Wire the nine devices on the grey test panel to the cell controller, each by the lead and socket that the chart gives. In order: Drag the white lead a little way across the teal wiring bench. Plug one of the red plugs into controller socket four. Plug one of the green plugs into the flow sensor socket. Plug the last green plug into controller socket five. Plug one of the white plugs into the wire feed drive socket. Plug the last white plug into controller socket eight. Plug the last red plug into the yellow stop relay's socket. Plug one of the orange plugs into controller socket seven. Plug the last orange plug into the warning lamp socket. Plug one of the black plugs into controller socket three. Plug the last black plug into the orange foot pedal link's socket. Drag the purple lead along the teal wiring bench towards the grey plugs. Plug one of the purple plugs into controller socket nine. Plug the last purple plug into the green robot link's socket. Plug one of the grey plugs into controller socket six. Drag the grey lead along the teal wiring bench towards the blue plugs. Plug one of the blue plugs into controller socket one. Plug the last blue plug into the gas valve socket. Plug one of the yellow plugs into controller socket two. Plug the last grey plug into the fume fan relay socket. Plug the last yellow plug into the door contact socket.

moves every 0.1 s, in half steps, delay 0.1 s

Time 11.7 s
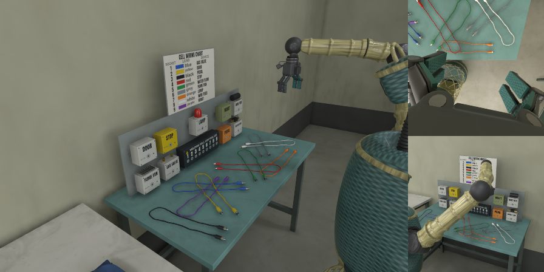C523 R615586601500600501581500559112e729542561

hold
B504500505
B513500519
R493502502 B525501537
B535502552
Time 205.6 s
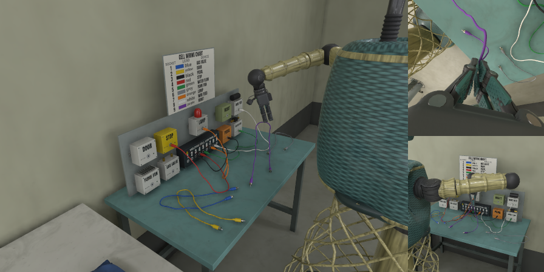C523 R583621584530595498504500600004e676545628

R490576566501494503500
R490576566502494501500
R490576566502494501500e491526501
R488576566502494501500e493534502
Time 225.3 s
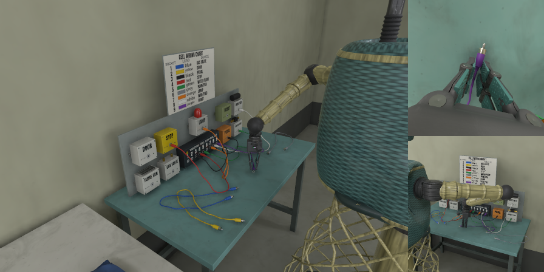C523 R564680566498600491402499518014e657572628

R497416539499548497500e545464505
R496416549499558497500e554468503
R497420554501564498500e550468502
R496428556500566500500e544468500
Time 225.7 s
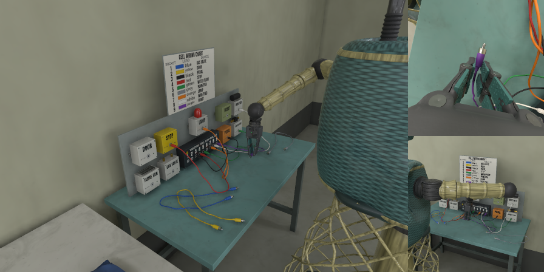C523 R563662575495600491414500551014e667565629

R495430559500566500500e540472499
R495434566501566498500e539476498
R496442568501566498500e534480499
R495450572500566500500e530482498
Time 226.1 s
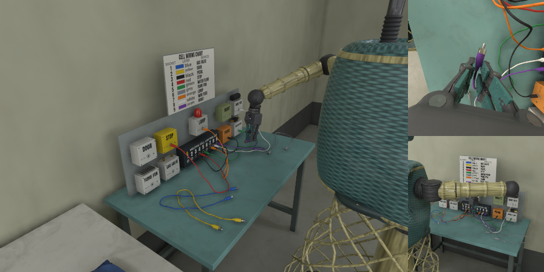C523 R563648588492600495449500586014e677559628

R495460577501566498500e524492498
R495466585503566499500
R496472587502564501500
R495476589502564501500
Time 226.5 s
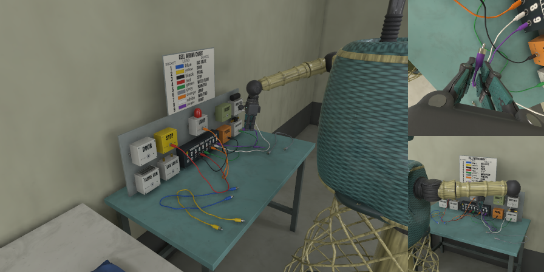C523 R562639606490600499497500600014e682556628

R494480593500566500500e504498499
R490484598503564499500
R485488601503560499500
R473494599502546501500
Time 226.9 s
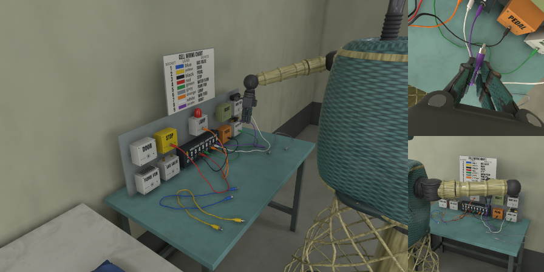C523 R560635627491600504543500590014e684554628

R462502593502530501500e456502504
R459506579502516501500e450506504
R461508561e454510504
R470504540
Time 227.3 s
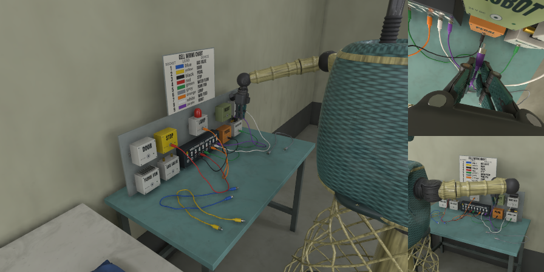C523 R552636647492600505561501579014e674555629

R482504523
R493504508
R496500499
hold
